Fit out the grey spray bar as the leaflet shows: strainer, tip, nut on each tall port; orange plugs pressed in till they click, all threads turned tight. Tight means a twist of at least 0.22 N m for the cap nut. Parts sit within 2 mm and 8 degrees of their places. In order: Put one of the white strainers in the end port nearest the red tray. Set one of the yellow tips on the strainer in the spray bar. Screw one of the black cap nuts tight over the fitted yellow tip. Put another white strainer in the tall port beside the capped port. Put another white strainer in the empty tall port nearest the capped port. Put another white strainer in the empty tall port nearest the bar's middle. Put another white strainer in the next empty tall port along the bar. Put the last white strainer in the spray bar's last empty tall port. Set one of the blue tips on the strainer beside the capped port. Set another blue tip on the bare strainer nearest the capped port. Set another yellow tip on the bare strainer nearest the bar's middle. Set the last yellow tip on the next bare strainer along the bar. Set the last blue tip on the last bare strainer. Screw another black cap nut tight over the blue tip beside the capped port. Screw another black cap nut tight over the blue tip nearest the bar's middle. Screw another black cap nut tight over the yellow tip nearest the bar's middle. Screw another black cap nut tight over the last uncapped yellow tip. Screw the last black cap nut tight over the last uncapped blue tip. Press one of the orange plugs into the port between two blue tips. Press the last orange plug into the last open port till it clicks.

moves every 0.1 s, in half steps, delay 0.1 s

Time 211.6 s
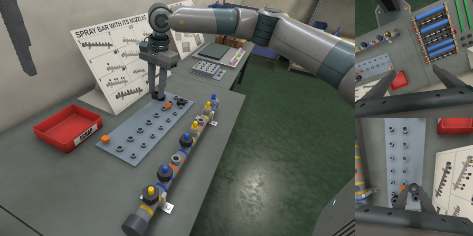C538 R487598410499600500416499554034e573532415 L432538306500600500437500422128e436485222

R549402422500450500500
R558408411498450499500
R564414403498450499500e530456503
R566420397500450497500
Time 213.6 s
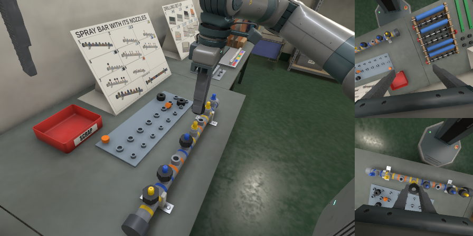C538 R519576361500600500471500404034e581522417 L432538306500600500437500422128e436485223

R501498498501396498500
R501498498501426498500
hold
hold
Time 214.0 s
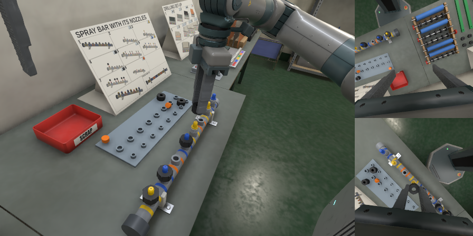C538 R519576361500600500524500403034e580526417 L432538306500600500437500422128e436486223

hold
hold
hold
R502514501499498502500
R502530501e506518502
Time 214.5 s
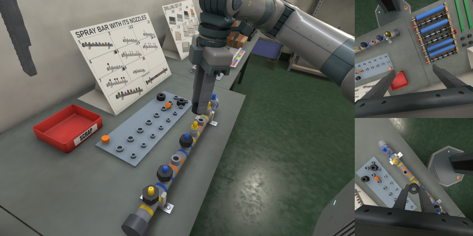C538 R519576361500600500527500404034e579526417 L432538306500600500437500422128e436485223

R503544500e506522502
R501546498e502524501
R501542498
R501536498
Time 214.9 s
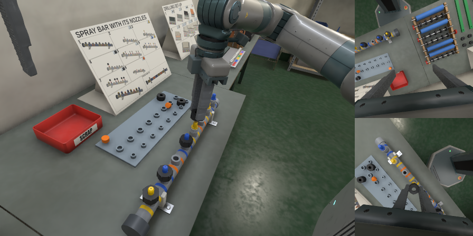C538 R519583361500600500528500404034e581529417 L432538306500600500437500422128e436486223

R503530500
R501528498
R501524498
R501522498
